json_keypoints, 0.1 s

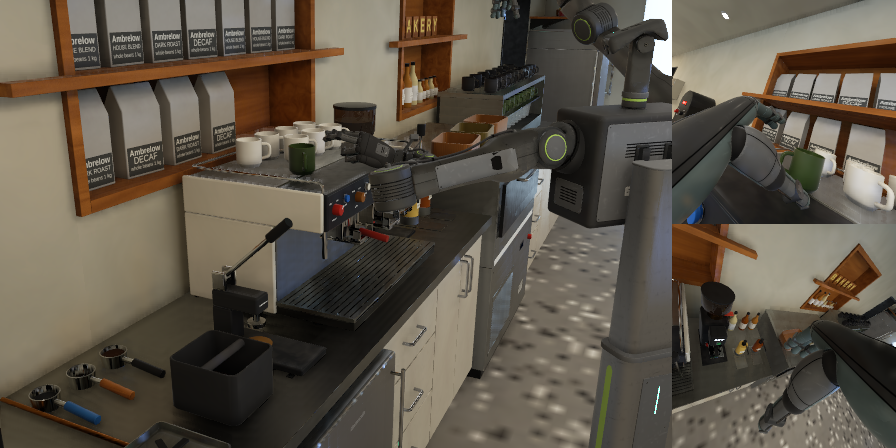R 700 8 883, 0 0 -100, 100 0 0, 114, tips 18 -13 147, 25 124 148, 5 125 149, -15 125 145, -33 123 122. L 464 683 502, 79 56 -23, 32 -70 -64, 114, tips 18 12 147, 28 -124 148, 8 -124 149, -12 -48 79, -25 -46 71. Camera -1355 1319 892, 90 -31 -31, -32 -95 0
{"right": {"points": [700.3, 8.8, 1002.8, 633.0, 8.4, 882.9, 767.2, 8.4, 882.6], "thumb": [17.7, -12.7, 147.0], "index": [25.1, 124.1, 148.4], "middle": [4.7, 124.7, 149.1], "ring": [-14.9, 125.1, 144.7], "little": [-33.4, 123.0, 122.4]}, "left": {"points": [368.4, 615.6, 529.0, 484.9, 635.9, 458.8, 442.6, 730.3, 544.3], "thumb": [17.6, 12.4, 147.0], "index": [28.2, -124.3, 148.2], "middle": [7.6, -124.4, 149.1], "ring": [-11.7, -47.8, 78.7], "little": [-25.1, -46.3, 70.8]}}

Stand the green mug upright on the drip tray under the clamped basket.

{"right": {"points": [700.3, 8.5, 1002.7, 632.9, 8.2, 882.9, 767.1, 8.3, 882.5], "thumb": [17.7, -12.6, 147.0]}, "left": {"points": [394.0, 643.8, 545.6, 515.4, 654.6, 481.9, 459.8, 764.1, 535.9], "thumb": [17.7, 12.5, 147.1], "index": [28.2, -124.5, 148.2], "middle": [7.6, -124.6, 149.1], "ring": [-11.8, -48.3, 78.3], "little": [-24.9, -46.8, 70.3]}}
